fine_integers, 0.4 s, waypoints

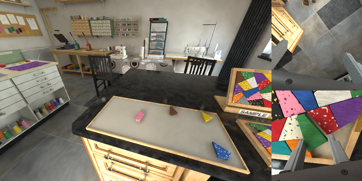R 78 -752 51, 0 0 -100, 95 -31 0, 44. L 218 263 433, 0 0 -100, 0 100 0, 110. Base. Head -23 31. Camera 123 -36 413, 79 -34 -51, -39 -92 0
7812,-75229,5053,-25406,-18473,0,4352,21779,26282,43271,-16,31404,-17,11000,0,0,0,-4030,5354

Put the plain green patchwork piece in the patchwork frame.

7947,-75344,5067,-25424,-18478,36,3762,21791,26305,43247,-17,31406,-10,11000,0,5,2,-4027,5352
